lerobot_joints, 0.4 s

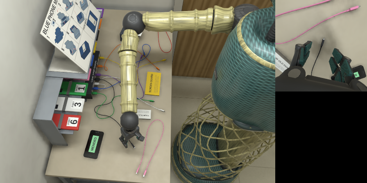R joints 85 7 70 99 -99 -71 -32, 590 202 57, 0 0 -100, 80 60 0, 66. Torso joints 814. Base. Camera 530 728 1396, 2 -52 -85, -100 -4 0
{"j1.pos": 84.8, "j2.pos": 6.9, "j3.pos": 70.2, "j4.pos": 98.9, "j5.pos": -98.9, "j6.pos": -70.9, "j7.pos": -32.3, "grip.pos": 59, "t1.pos": 813.7, "forward.pos": 0.0, "left.pos": 0.0, "turn_left.pos": 0.0}

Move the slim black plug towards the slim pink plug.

{"j1.pos": 85.8, "j2.pos": 3.8, "j3.pos": 67.9, "j4.pos": 98.3, "j5.pos": -101.2, "j6.pos": -74.2, "j7.pos": -28.8, "grip.pos": 22, "t1.pos": 811.5, "forward.pos": 0.0, "left.pos": 0.0, "turn_left.pos": 0.0}
